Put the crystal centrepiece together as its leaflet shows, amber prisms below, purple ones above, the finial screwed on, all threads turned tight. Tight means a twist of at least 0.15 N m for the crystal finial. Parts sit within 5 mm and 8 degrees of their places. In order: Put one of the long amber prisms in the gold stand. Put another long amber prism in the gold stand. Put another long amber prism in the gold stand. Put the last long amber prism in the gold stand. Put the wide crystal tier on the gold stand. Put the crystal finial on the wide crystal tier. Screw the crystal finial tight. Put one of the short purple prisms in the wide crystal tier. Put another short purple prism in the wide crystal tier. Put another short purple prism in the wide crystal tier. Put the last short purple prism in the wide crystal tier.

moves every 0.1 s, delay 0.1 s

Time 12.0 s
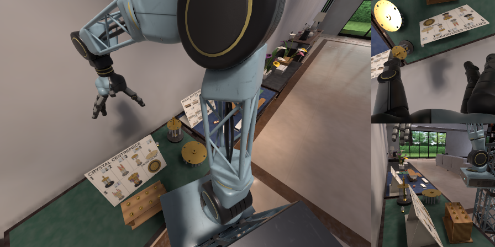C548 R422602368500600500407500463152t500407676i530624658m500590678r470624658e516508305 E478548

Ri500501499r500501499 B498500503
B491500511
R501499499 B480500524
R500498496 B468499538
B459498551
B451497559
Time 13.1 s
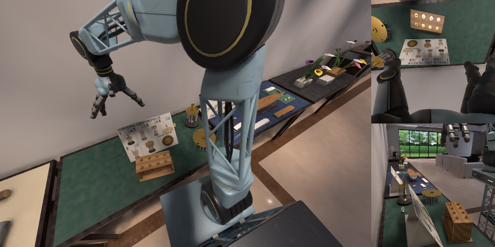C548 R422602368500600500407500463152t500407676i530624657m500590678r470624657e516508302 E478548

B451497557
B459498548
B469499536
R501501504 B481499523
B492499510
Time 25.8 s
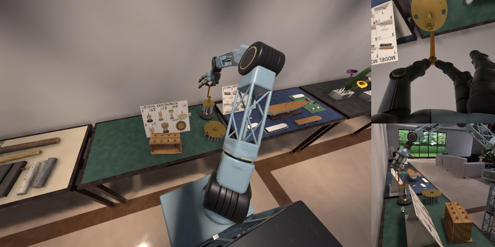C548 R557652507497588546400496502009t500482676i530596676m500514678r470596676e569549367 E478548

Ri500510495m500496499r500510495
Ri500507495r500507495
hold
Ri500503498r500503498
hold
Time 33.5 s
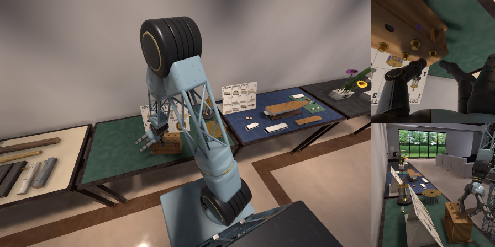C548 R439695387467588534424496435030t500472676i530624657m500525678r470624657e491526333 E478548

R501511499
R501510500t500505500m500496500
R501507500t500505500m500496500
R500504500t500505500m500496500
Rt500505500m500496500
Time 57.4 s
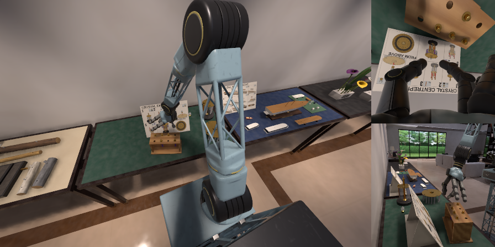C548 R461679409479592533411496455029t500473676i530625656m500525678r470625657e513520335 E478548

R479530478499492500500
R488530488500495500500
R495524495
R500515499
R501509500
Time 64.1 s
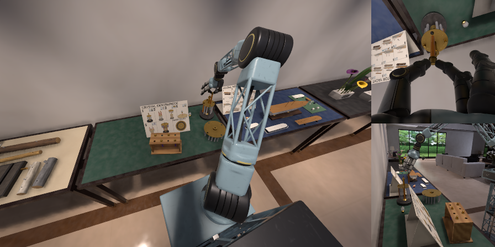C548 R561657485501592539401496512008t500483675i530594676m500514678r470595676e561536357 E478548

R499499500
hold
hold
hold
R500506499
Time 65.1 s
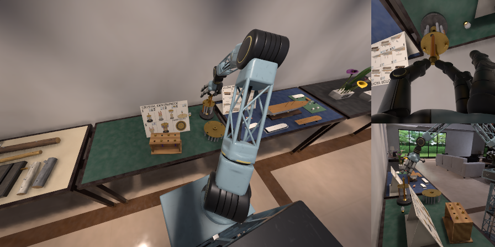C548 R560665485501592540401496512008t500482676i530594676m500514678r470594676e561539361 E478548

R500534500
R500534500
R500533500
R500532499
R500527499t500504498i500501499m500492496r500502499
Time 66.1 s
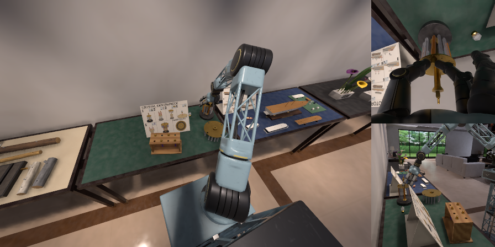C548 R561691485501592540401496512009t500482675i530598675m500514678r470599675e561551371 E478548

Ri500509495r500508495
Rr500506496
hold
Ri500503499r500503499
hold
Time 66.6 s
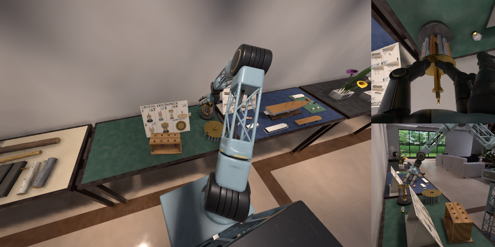C548 R561691485502592540401496512009t500482675i530608669m500514678r470608669e561551371 E478548

hold
Rt500501500i500499500m500498499
Rt500499500m500499500r500499500
R500500499501500500500i500499500m500501500
R500499499t500499500
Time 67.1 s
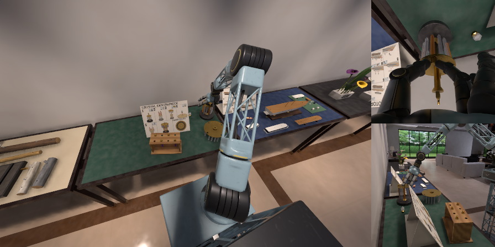C548 R561691485502592540401496512010t500481675i530609669m500515678r470609669e561550371 E478548

R500492500t500499500m500501500
R500482501500501500500t500498500m500501500
R499468501500503501500t500495500i500501499m500505500r500501499
R499461500499505502500t500491500i500508494m500509500r500508495
R499468501500510504500t500489500i500512492m500512500r500511492
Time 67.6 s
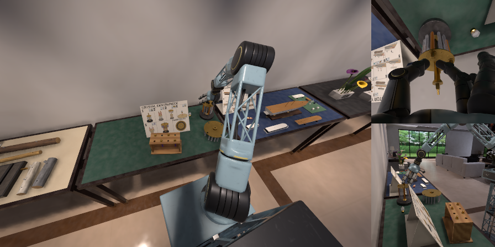C548 R561684485502591541401496514015t500479676i530609669m500517678r470609668e560547368 E478548

R499483501500515506500t500487500i500511492m500513500r500511492
R498494502501518507500t500487500i500508494m500513500r500508494
R498497502501518507500t500487500i500503497m500512500r500505496
R498496501501518507500t500487500i500505496m500512500
R498496501501518507500t500488500m500512500r500501499
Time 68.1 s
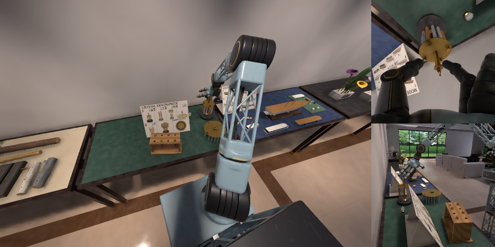C548 R560674485503591541411484542053t500461676i530622659m500537678r470623658e554542365 E478548

R498497501501518506500t500487500m500512500r500501499
R498497501501518506500t500487500m500512500
R498497501501518506500t500487500m500512500
R499497501501517507500t500488500i500502498m500512500
R498497501501517507500t500488500m500512500
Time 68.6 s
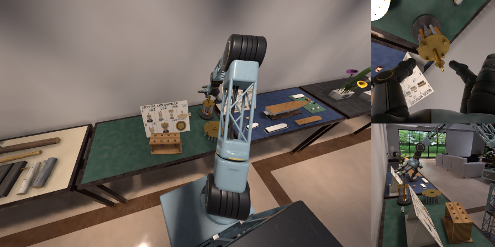C548 R559673486505591542432473568088t500443676i530623659m500554678r470624657e547541365 E478548

R499497501501518506500t500488500m500511500
R498496501501518506500t500489500m500510500
R497496502501518506500t500493500i500503497
R499497502501518507500
R498497502501517507500
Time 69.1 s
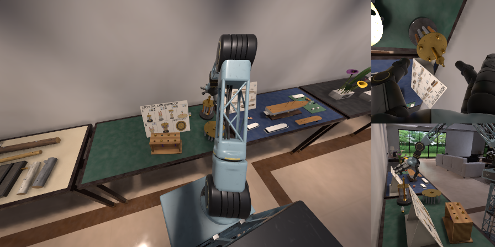C548 R558671487508591541463464586117t500429676i530623659m500569679r470624657e540541365 E478548

R499497501501517506500
R498497501501518506500
R498497501501518506500
R498497501501518506500
R498497501501517506500
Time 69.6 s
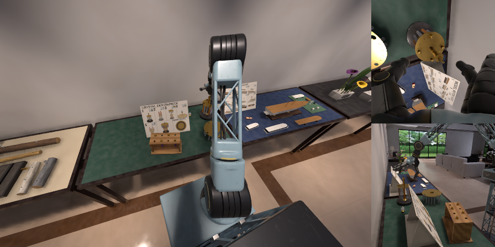C548 R557669488510591540497460591118t500428676i530622659m500569679r470624657e532541366 E478548

R498497501501515506500
R499497501501512505500
R500497501500509503500
R499498501500506502500
R499499501500503501500
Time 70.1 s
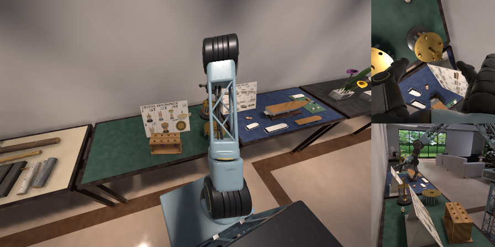C548 R556668488511591539521459589118t500428676i530622659m500569679r470624657e529542366 E478548

hold
hold
hold
hold
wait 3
R501503493t500497500m500503500
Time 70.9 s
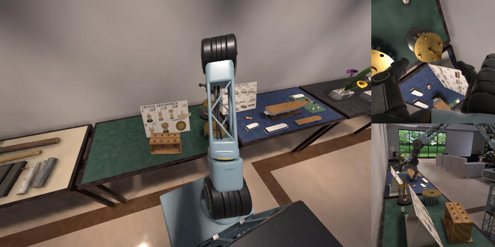C548 R556667488511591539524460588118t500428676i530622659m500569679r470624657e528542366 E478548

R503506484500498500500t500494500m500507500
R505509473500496500500t500490500m500510500
R507512464500495500500m500511499
R507516457500494500500t500492500
R508518453500493500500t500494500
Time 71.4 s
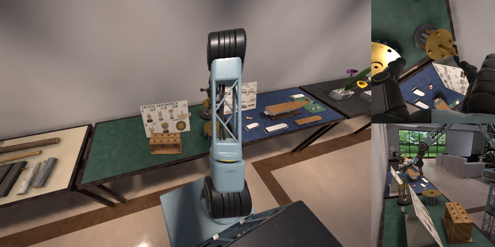C548 R559673473509591540518459590140t500418676i530622659m500582678r470624657e534535360 E478548

R509518451500493501500t500496500m500502500
R509518450499493501500
R509518451499493501500
R508518452499493501500
R508517454499493501500
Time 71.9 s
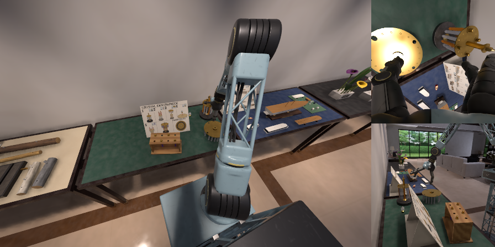C548 R563682450504591541507459591146t500414676i530622659m500584678r470624657e547529352 E478548

R508516456500493500500
R508516458500494500500
R507516458499494501500
R508517459499494501500
R508518459500494501500
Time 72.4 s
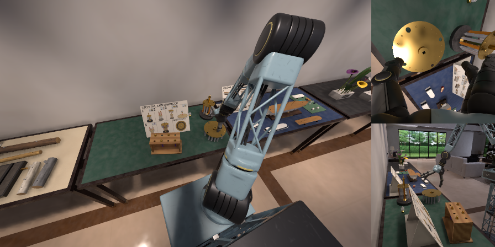C548 R568692424498591541495459591147t500414676i530622659m500584678r470624657e569527342 E478548

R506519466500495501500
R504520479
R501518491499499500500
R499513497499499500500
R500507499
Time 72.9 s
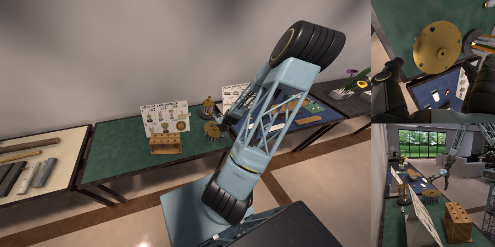C548 R569701414496591541490459591147t500414676i530622659m500584678r470624657e579531342 E478548

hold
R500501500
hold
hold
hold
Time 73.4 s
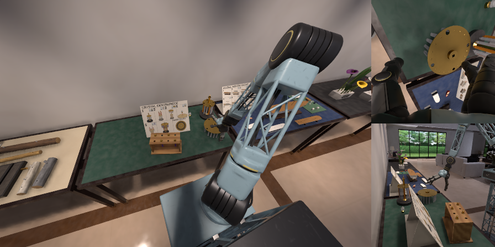C548 R570702414496591540490459591147t500414676i530622659m500584678r470624657e580532343 E478548

hold
hold
R500500508500502500500
R500500517500503500500
R500500523500504500500
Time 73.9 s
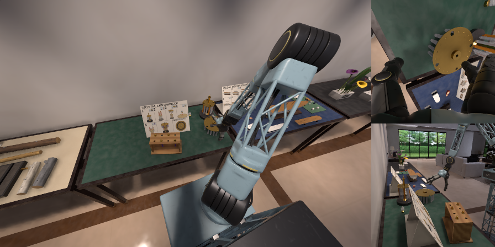C548 R569702418497591540492459591147t500414676i530622659m500584678r470624657e578533345 E478548

R500499523500504500500
R500499517500503500500
R500499511500502500500
R500500505
hold
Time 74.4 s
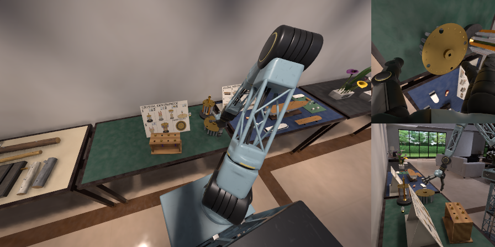C548 R569702425498592540497460591147t500414676i530622659m500584678r470624657e574534349 E478548

hold
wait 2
R501501506t500504500i500502498m500496500
R501504512t500506500m500495500
R501509515500501500500m500495500
R500512514m500495500
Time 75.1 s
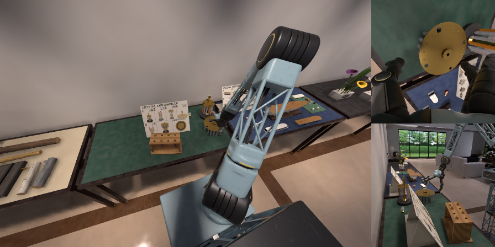C548 R570704429498591540497460591138t500418676i530622660m500579678r470624657e573536352 E478548

R500515513t500502500m500495500
R500519511t500502500m500495500
R500521511t500503500m500495500
R499520510t500503500m500495500
R499517508t500503500m500495500
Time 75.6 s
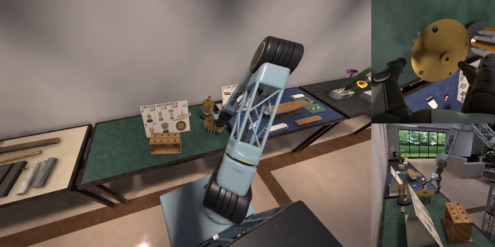C548 R570712435499592540497460592128t500422676i530621660m500573678r470624657e574543359 E478548

R500515506t500503500m500495500e506514511
R500512505t500503500m500495500e506511508
R500508504t500504499m500495500
R499504501t500504499m500499500
R500502500t500504499m500500501
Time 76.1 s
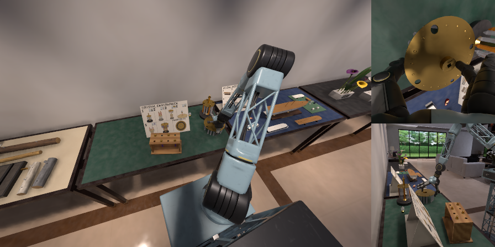C548 R570720438499591540497460591117t500427676i530621660m500567678r470624657e576550365 E478548

Rt500504500m500500501
Rt500504500m500499500
Rt500504500m500501499
Rt500504501m500494501
Rt500514502i500499500m500475501r500494505
Rt500525501i500496503m500458498r500493506
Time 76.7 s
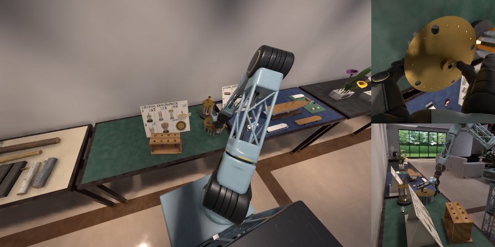C548 R570720438499591540497460591112t500432676i530621660m500567678r470624657e576550365 E478548

Rt500529499i500493505m500455495r500493506
Rt500530498i500494504m500454494r500492506
Ri500497502r500492506
Ri500499500r500492506
Rr500492505
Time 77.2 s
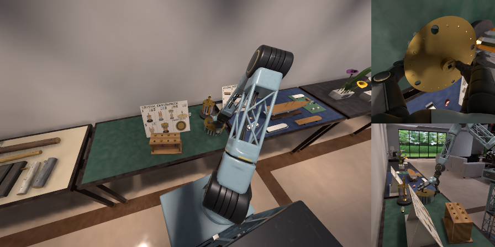C548 R570720438499592540498460592107t500435676i530607671m500565679r470613667e576550366 E478548

Ri500502498r500492505
R500499500
R500493500t500528499i500505497r500493504
R500485500
R500473500
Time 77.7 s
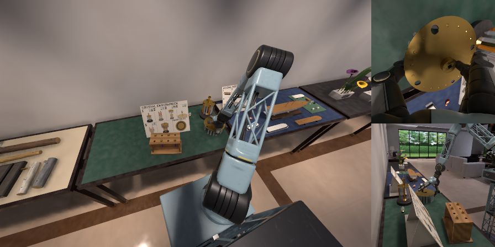C548 R570719438499592540498460592107t500434676i530604673m500564679r470602673e575549364 E478548

R499462500
R499451499r500498501
R500448498
R501447499
R501449500
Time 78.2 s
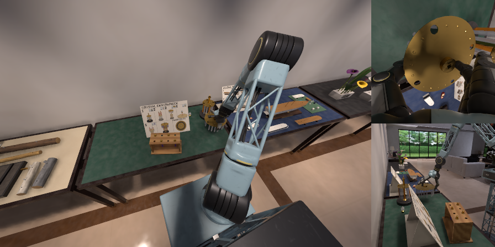C548 R570699438499592539497461592107t500434676i530608670m500564679r470599675e567533351 E478548

R500449501
R500449500
R500448501
R499449503
R498450509502501500500
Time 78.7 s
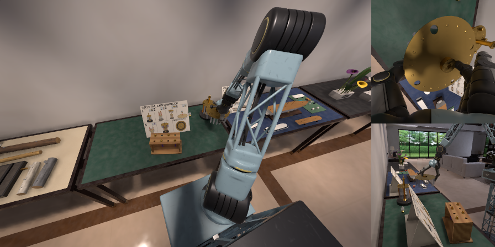C548 R570673438499592539498461592107t500434676i530608670m500564679r470598675e558521336 E478548

R496451516502503499500
R493455526502505499500
R490461535501506500500
R488470543502507500500
R487478549502508500500
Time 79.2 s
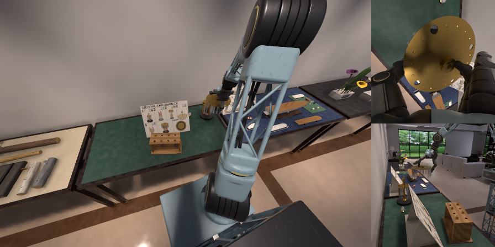C548 R567652451502592539505461592107t500433676i530608670m500564679r470598675e547518335 E478548

R485485551503508499500
R485491552503509499500
R486499550503509499500
R487508547503508499500
R490520537503506499500
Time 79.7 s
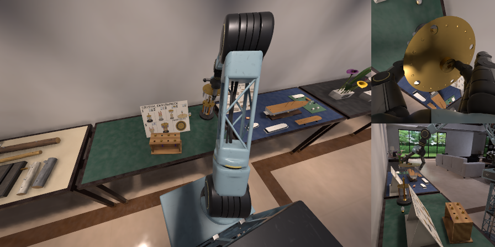C548 R559649478508592539519460590107t500433676i530608670m500564679r470598675e536530354 E478548

R492528526503504499500
R496530514
R498527506503501499500
R500520501
R500513499
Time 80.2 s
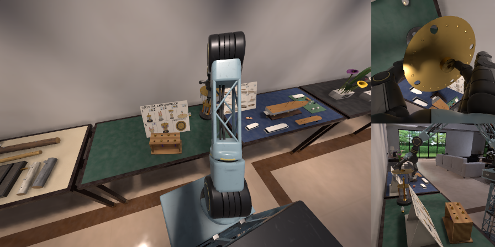C548 R556665489511592539524460588107t500433676i530608670m500564679r470598675e532541365 E478548

R500507499503500500500
R500503498
hold
R500497498
R500496498502500499500
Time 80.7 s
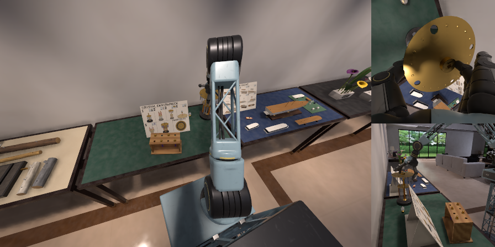C548 R556670489511591540524459588107t500433676i530608670m500564679r470598675e533542367 E478548

hold
hold
R500494499
hold
hold
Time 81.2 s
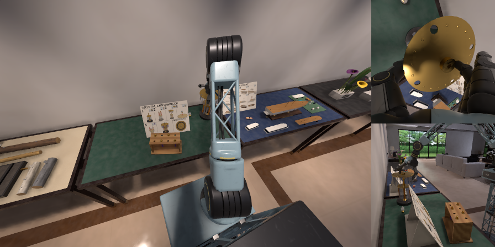C548 R556670489511591540524458588107t500433676i530608670m500564679r470598675e532542367 E478548

R500496498502500500500
hold
hold
R499495499502500499500
hold
